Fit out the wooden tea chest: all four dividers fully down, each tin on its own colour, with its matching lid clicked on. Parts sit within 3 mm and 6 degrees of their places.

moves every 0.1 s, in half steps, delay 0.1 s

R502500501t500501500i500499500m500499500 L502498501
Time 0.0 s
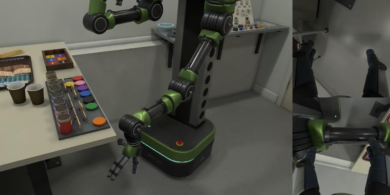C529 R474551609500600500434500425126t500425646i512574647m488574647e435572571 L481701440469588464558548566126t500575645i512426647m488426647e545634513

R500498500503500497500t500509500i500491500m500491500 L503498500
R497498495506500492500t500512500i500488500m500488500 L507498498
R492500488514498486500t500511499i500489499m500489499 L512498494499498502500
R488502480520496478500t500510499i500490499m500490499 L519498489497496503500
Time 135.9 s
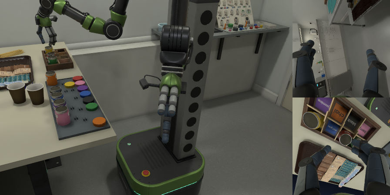C529 R363603581501600498587498452051t500465646i512533647m488533647e456582582 L515587373488546412506589545126t500575645i512426647m488426647e531586489

R556492373500492500500
R556494373500492500500
R556494373500492500500
R556496373500492500500
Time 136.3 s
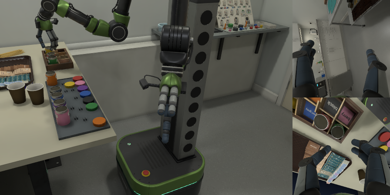C529 R372602558501600499590499456051t500465646i512533647m488533647e461583577 L515587373488546412506589545126t500575645i512426647m488426647e531586489

R554496374500492500500
R554498374498492499500
R554500374498492499500
R557502374498492499500
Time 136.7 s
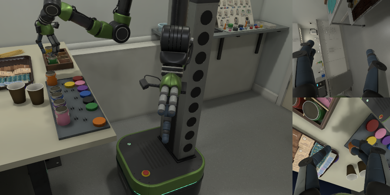C529 R382602536501600499592499460051t500465646i512533647m488533647e463583572 L515587373488546412506589545126t500575645i512426647m488426647e531586489

R557502374500492500500
R554500374500492500500
R554502374500492500500
R554504374500492500500
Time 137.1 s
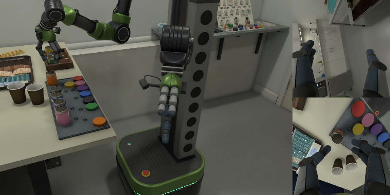C529 R391602514500600500594500465051t500465646i512533647m488533647e463582565 L515587373488546412506589545126t500575645i512426647m488426647e531586489

R557506374500492500500
R556508376500492500500
R554510374498492499500
R554514379497492500500
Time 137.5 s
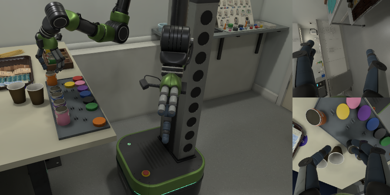C529 R401604491500600501595500469051t500465646i512533647m488533647e463579554 L515587372488546412506589545126t500575645i512426647m488426647e531586489

R551516382497492500500
R547522397499494502500
R538526418500494500500
R527530447
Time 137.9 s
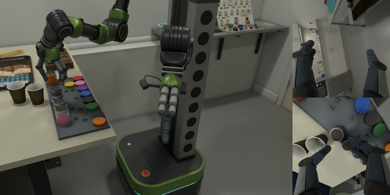C529 R409607471500600500596500473051t500465646i512533647m488533647e463574542 L516587372488546412506589545126t500575645i512426647m488426647e531586489

R513528474
R505520494
R502510501
hold
